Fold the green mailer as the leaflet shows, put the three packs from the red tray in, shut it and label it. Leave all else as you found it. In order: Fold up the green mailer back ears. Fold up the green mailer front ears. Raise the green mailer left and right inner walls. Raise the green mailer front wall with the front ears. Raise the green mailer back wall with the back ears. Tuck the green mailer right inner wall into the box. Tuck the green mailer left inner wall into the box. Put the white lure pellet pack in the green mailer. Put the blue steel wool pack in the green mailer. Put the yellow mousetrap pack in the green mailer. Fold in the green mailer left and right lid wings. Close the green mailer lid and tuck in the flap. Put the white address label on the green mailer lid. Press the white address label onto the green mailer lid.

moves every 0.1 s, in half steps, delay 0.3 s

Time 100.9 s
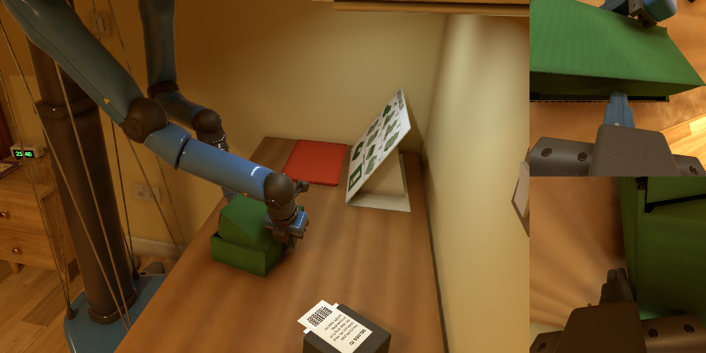C528 R513667470519590540409500541000e432581462 L476648487533578447444471422000e413601585

R498520501 L497516500511500520500
hold
hold
L503500497500500500500
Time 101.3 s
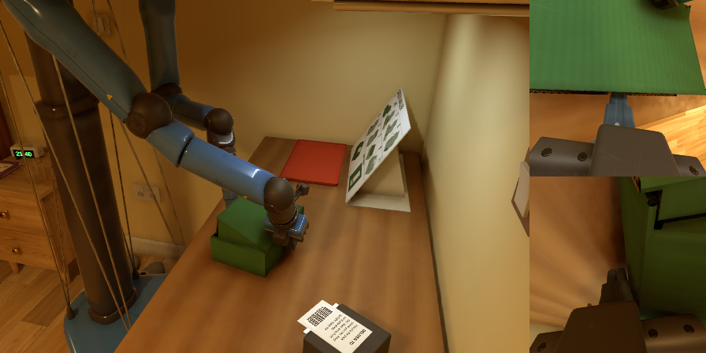C528 R514669470519589542409499542000e435578461 L474653488514589456451468419000e417602577

hold
L493496503
L474492513
L482470512
L510434500
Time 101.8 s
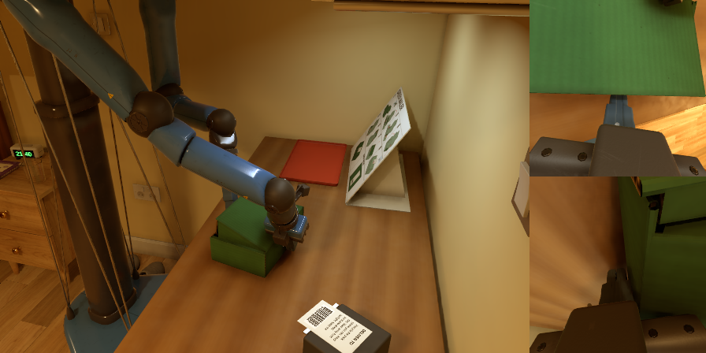C528 R514669470518589542409499542000e436577461 L474653488512589457452467419000e418602576

R499496496503500495500 L540426483
R497472487 L560442467
R497442474503502495500 L556480465
R495416463505504496500 L535526474
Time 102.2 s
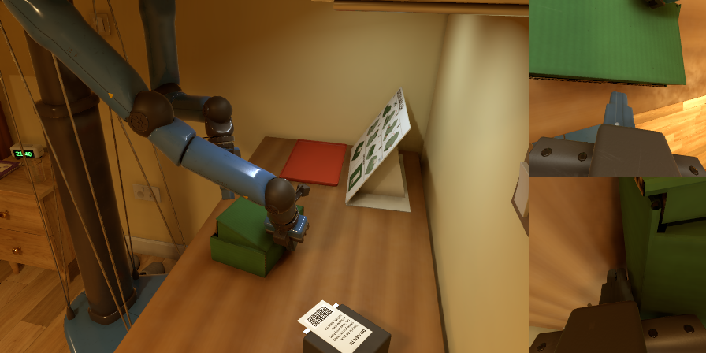C528 R514669470518589542409499542000e436577461 L473643489512589457451467419000e417602578

R483412447499504498500 L517552486
R466422430491504502500 L505556496
R455442416487502503500 L498552501
R451458404481502502540 L498546501
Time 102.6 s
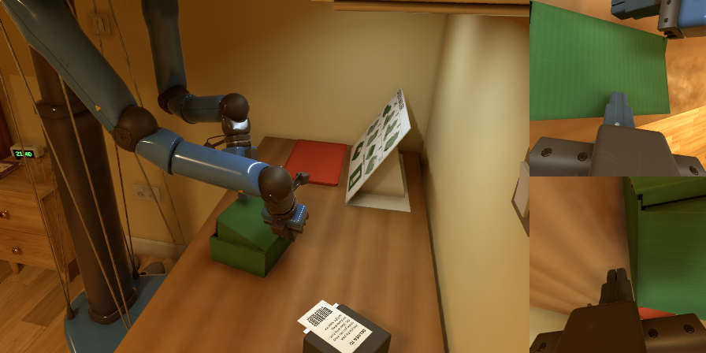C528 R513655463521588544410500544000e426585461 L484643482512589457452467419000e425602568

R461472395479504486540 L500532500
R479482388477506462540
R492488385476508445540 L500486500
R499490390477510439540 L498458501
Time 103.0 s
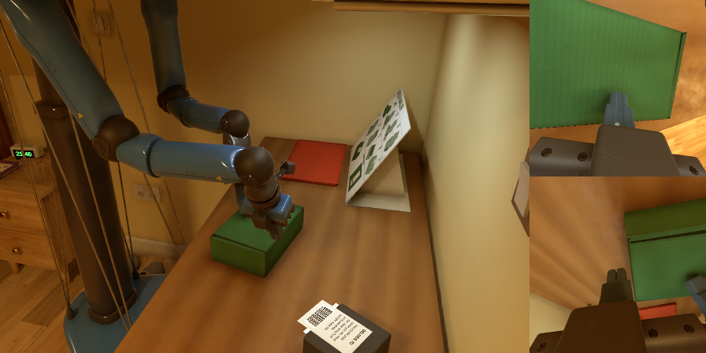C528 R503643444523592532411506546000e418589458 L483653482512589457451467419000e425602568

R503488395477510436500 L510442500495490509500
R503486395477508434500 L527444499487472526500
R500488405479508439500 L542462497482458538500
R500490420483510450500 L547484498480452545500
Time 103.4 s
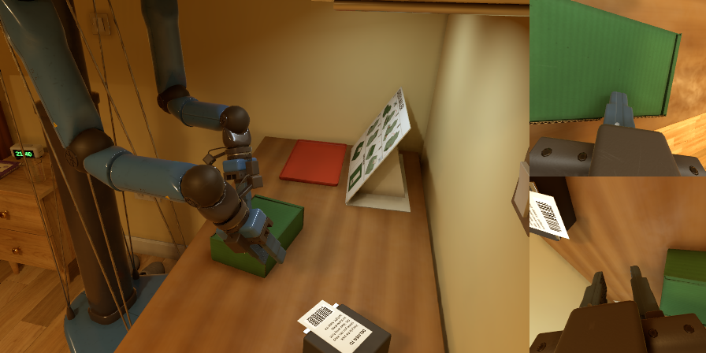C528 R501640420560579515425548546042e402596457 L484648482512589456453466419000e425602568

R501492448488508469500 L550494498479450548500
R498496478494504487500 L550496498478450546500
L549494497480450545500
L547494498481452543500
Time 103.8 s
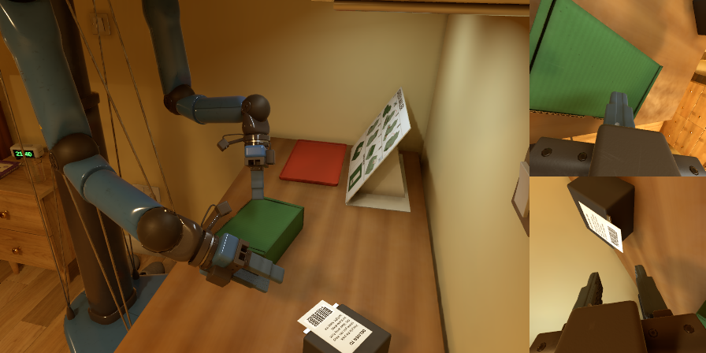C528 R501638401587550501454579541046e394598457 L493641481501584446494447416000e430601564

L534496498485466530500
L514498499493486511500
L503500500498498501500
L498500501
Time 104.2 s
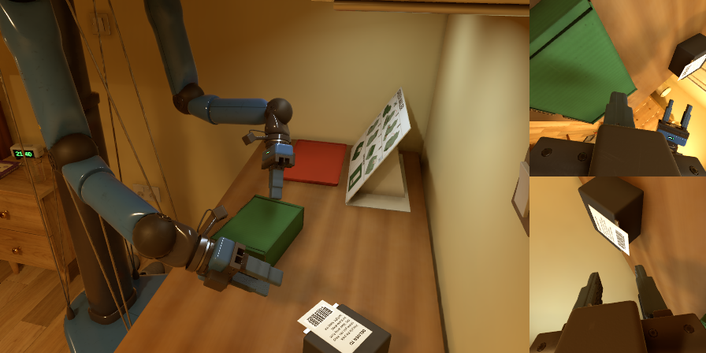C528 R501638400588547500457581540046e393598456 L503640481496575434542441431000e438600562

hold
hold
R520526499494502492500
R540552499486504486500
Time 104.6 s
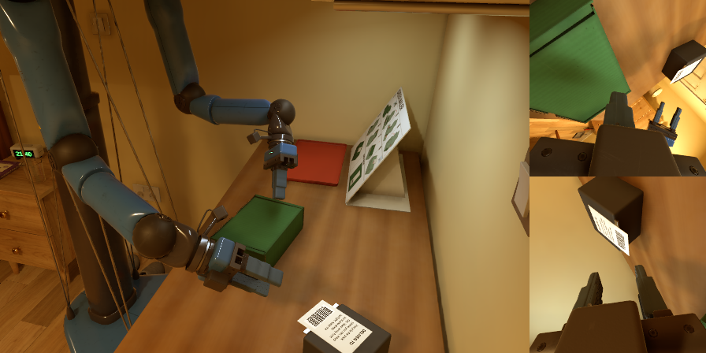C528 R501638400588547499457581540046e393598457 L504640481496574432546441433000e438600562

R549558497483506483500
R551554493485506484500
R546536494490504490500
R542514495
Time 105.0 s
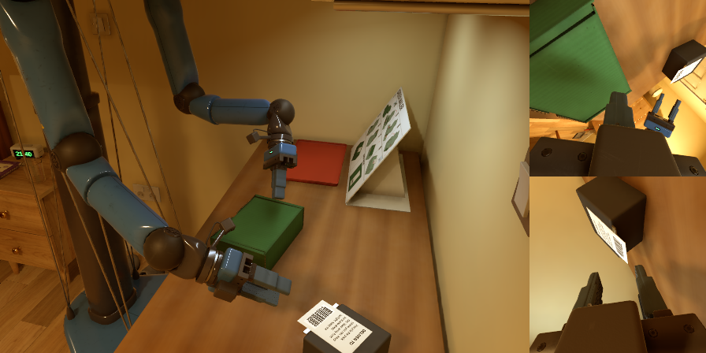C528 R506645400592540495464587535046e396597455 L504640481496574432545441433000e438600562

R541502493
R537498495
R523498497
R507500499
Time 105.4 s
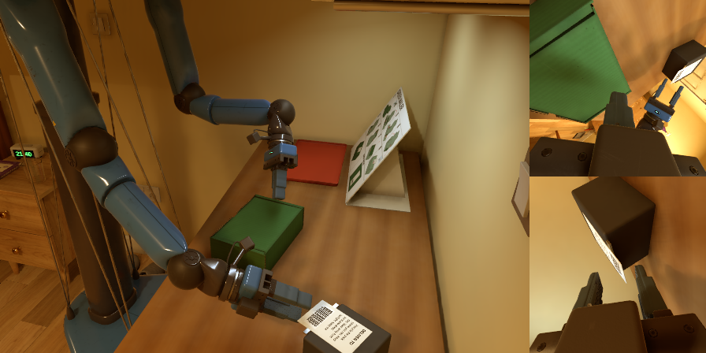C528 R517651398594534491471591530046e407592448 L504640481496574432545441433000e438600562

R500500500
R498500501500500500493
hold
hold
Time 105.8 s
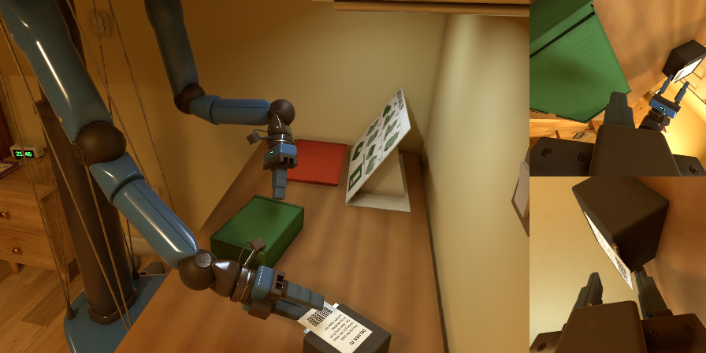C528 R521651398594534491470591530046e413588445 L504640481496574432545441433000e438600562

hold
R500500500500500500493
hold
R499498498500500500493
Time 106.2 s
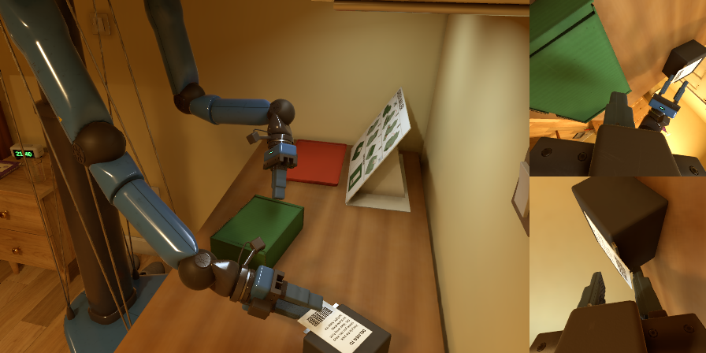C528 R521651398594534491470591530038e413588445 L504640481496574432545441433000e438600562

hold
R500500500500500500493
hold
R500498500500500500493
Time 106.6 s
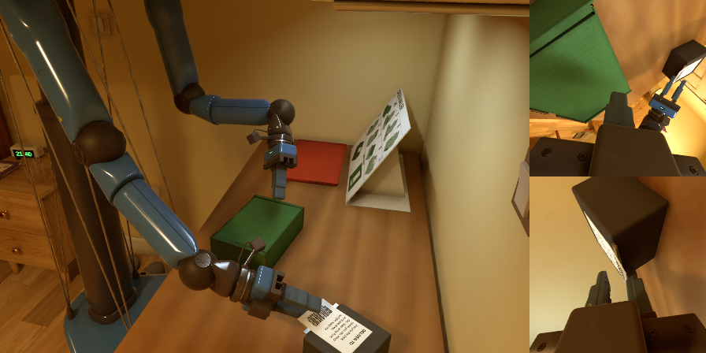C528 R521651397594534491470591530024e413588445 L504640481496574432545441433000e438600562

hold
R500500500500500500496
hold
R500500500500500500497
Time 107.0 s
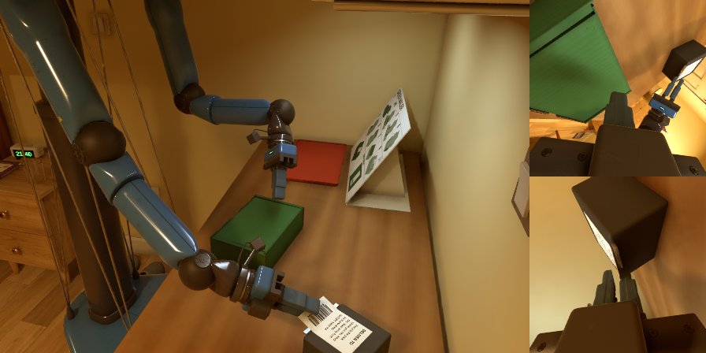C528 R521651397594534491470591530011e413588445 L504640481496574432545441433000e438600562

hold
hold
R484492503
R465480505
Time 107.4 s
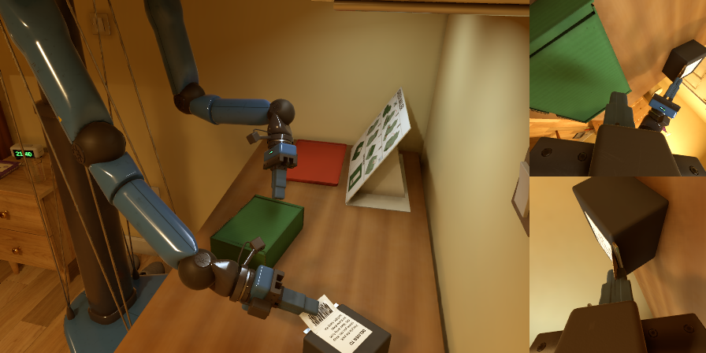C528 R521651398594534491470591530000e413588445 L504640481496574432545441433000e438600562

R449462507503500503500
R444446510507500505500 L497498500
R441454529492500506500
R445470560464500506500
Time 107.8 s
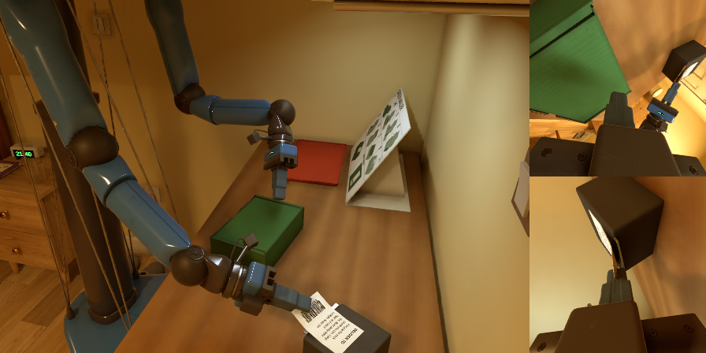C528 R517649398593534491470590530000e407592449 L505640480496574432545441433000e438600562

R452482587452500501500 L498500501
R458484601456496490500
R460486609471490483500 L498500501501500502500
R459488615492484481500
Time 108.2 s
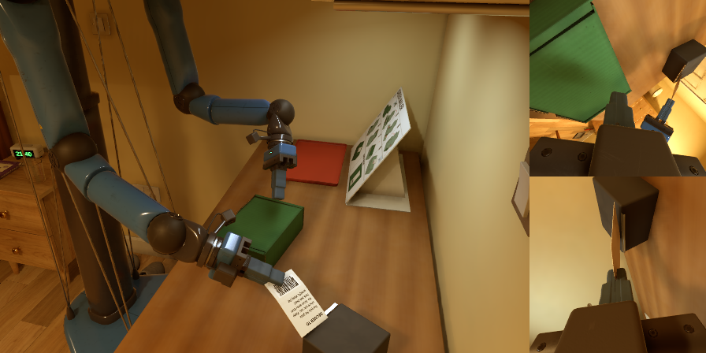C528 R503640407591537485465592516000e391600462 L504640480496574432545441433000e438600562

R461488617508480481500
R463490617515478483500
R465496619518478488500
R466498620518478493500
